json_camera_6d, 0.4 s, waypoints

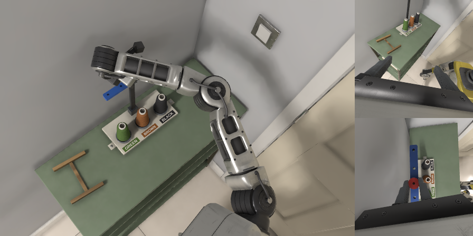R -147 -130 1030, 17 8 98, 78 60 -18, 24. L -240 375 799, 23 -41 88, 94 33 -9, 110. Camera 1179, 10 -40 -91
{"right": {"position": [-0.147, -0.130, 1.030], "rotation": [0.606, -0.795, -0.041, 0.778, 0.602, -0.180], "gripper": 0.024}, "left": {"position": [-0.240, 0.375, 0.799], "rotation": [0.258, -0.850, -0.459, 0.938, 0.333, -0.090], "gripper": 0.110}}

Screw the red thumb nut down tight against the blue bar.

{"right": {"position": [-0.146, -0.130, 1.030], "rotation": [0.537, -0.843, -0.033, 0.832, 0.535, -0.144], "gripper": 0.037}, "left": {"position": [-0.240, 0.375, 0.799], "rotation": [0.257, -0.851, -0.459, 0.939, 0.332, -0.090], "gripper": 0.110}}
